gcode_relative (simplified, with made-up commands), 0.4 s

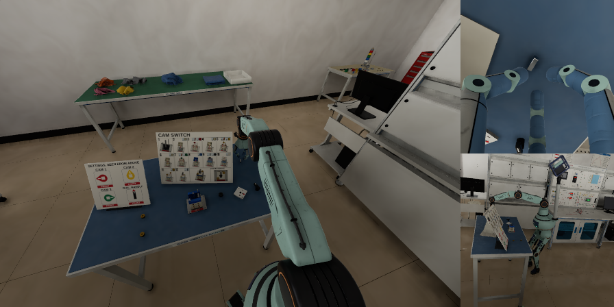R 605 -309 56, -1 0 -100, -56 -83 1, 26, tips 0 -21 146, 19 10 146, -18 10 146. Base. Camera 42 164 748, 61 -41 -68, -56 -83 0

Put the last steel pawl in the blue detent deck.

G91 G1 X3.6 Y1.3 Z-6.8 A0.3 B0.0 C-1.5 S25.7
